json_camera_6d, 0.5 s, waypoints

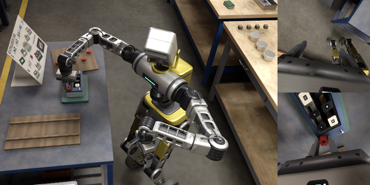R -417 -29 1723, -6 70 71, 99 12 -3, 29. L 20 284 1330, -6 71 70, -38 -67 64, 110. Base. Camera 1320, 6 -71 -71
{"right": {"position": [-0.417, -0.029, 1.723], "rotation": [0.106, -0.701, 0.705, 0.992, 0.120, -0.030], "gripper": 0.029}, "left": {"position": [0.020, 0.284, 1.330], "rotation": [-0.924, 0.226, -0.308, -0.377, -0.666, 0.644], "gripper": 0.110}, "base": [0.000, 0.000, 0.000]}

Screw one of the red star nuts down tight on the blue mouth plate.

{"right": {"position": [-0.417, -0.030, 1.723], "rotation": [0.967, -0.139, 0.215, 0.250, 0.700, -0.669], "gripper": 0.000}, "left": {"position": [0.022, 0.284, 1.330], "rotation": [-0.928, 0.218, -0.301, -0.366, -0.674, 0.642], "gripper": 0.110}, "base": [0.000, 0.000, 0.001]}
